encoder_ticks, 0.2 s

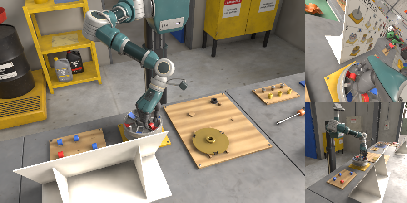R joints 102 46 -119 93 -118 83 -65, 601 -291 957, 0 0 -100, 47 -89 0, 18, tips 15 24 124, 15 70 125, 6 43 72, -10 40 62, -21 39 57. Torso joints 724. Base. Camera 1333 -544 1670, -74 27 -62, 36 93 -3
3208,2568,691,3109,705,2990,1312,18,15,24,124,15,70,125,6,43,72,-10,40,62,-21,39,57,724,0,0,2048

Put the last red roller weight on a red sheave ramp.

3245,2579,705,3121,728,3021,1285,18,15,24,124,15,70,125,6,43,73,-10,41,65,-21,39,59,724,0,0,2048
